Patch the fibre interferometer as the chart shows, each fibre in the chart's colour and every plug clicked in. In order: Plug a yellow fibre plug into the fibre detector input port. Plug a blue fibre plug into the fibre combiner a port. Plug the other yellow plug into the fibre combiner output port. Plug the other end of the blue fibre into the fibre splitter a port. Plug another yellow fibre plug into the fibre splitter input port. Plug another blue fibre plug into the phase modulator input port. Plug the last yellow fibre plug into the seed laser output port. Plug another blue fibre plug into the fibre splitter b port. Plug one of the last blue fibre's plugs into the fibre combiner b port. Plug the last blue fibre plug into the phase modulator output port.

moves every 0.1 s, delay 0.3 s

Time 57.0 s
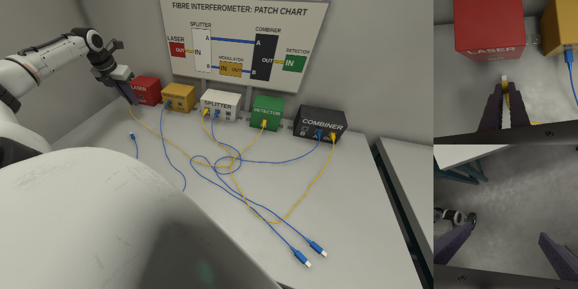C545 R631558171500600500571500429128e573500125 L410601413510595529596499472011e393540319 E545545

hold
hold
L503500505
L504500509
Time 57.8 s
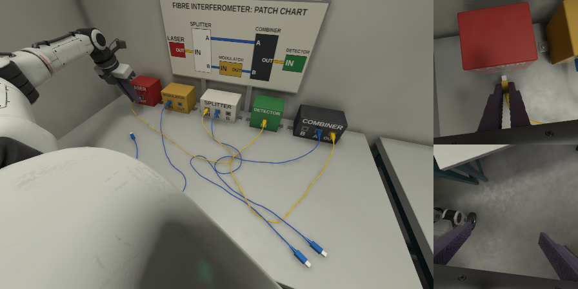C545 R631558171500600500571500429128e573500125 L409602421510595530595500468011e399537326 E545545

L503500508
L504500510
L505500513
L505501516
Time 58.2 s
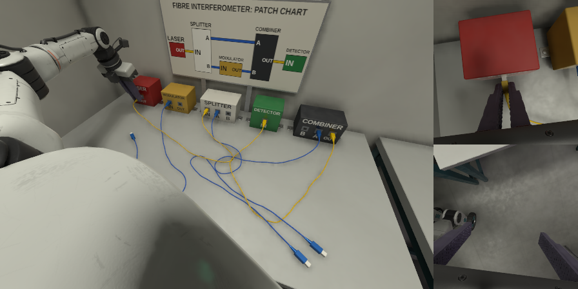C545 R631558171500600500571500429128e573500125 L410603424510595529595500468011e403536329 E545545

L505501515
hold
L502501505
L500501499
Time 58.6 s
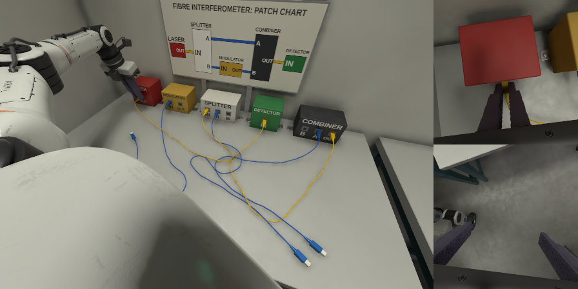C545 R631558172500600500571500429128e573501126 L411603426510596527595499468011e408535334 E545545

L500501498
hold
L501500499
hold
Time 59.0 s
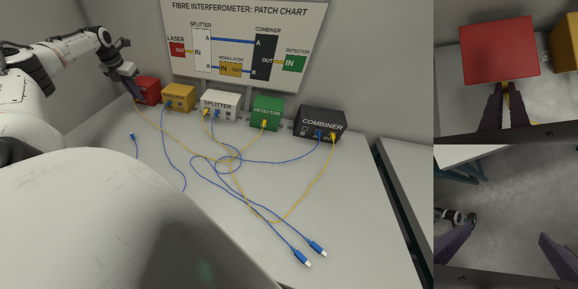C545 R631558171500600500571500429128e573500125 L411603425510595530595500468011e404536330 E545545

L501500499499501500516
hold
hold
hold
hold
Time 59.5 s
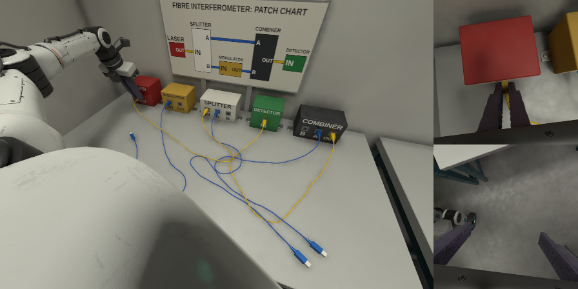C545 R631558171500600500571500429128e573500125 L411603425510595530595500468011e404536329 E545545

L500500499500500500500
L499499499
L498493498
L499487495500499500500
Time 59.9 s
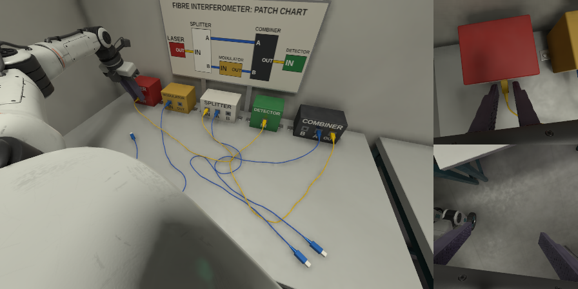C545 R631558171500600500571500429128e573500125 L411603424510595529595500468027e403536329 E545545

L500484488500496500500
L501485480500493500500
L503491468499486500500e475514474
L505497458499479500500e473519468
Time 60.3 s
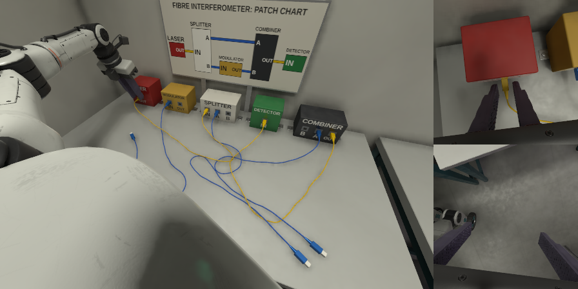C545 R631558171500600500571500429128e573500125 L410599423510595530595500469027e400537326 E545545

L507501452500475500500e475521466
L510505444500471499500
L511508437499468499500
L511510435498467499500
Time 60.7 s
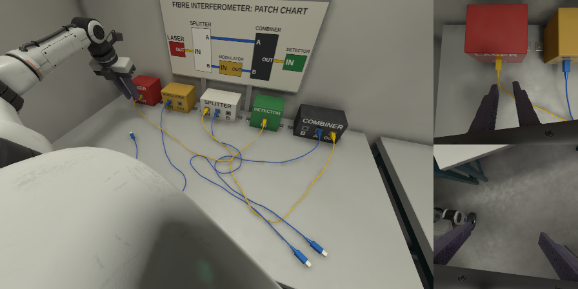C545 R631558171500600500571500429128e573500125 L412595410503595531599500489027e391542317 E545545

L510512443498471499500e491508479
L508513459498479500500e494507486
L505512475498487500500
L502508489
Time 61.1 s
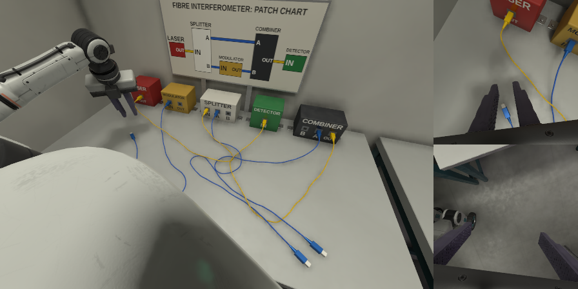C545 R631558171500600500571500429128e573500125 L417598380487595530591499541027e382549300 E545545

hold
hold
L500501500
hold
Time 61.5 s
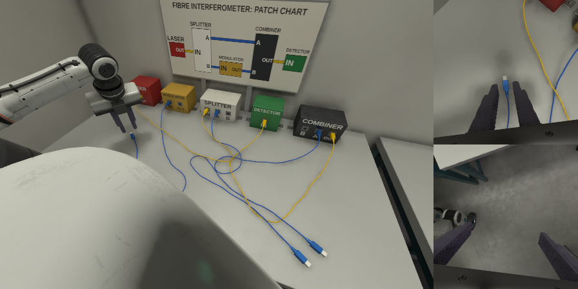C545 R631558171500600500571500429128e573500125 L418602371483595526583500555027e381550298 E545545

hold
L500508500
L499516501
L498518501
L499517501
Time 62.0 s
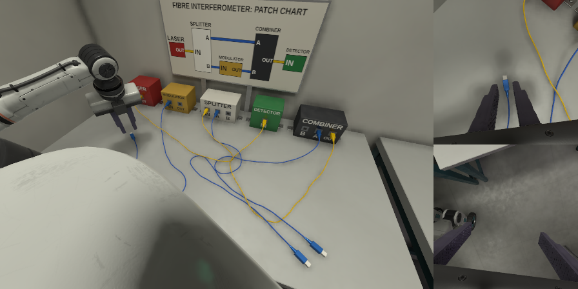C545 R631558171500600500571500429128e573500125 L419603371483595526584500555027e381550298 E545545

L500514500
L500510500500501500473
L500505500
hold
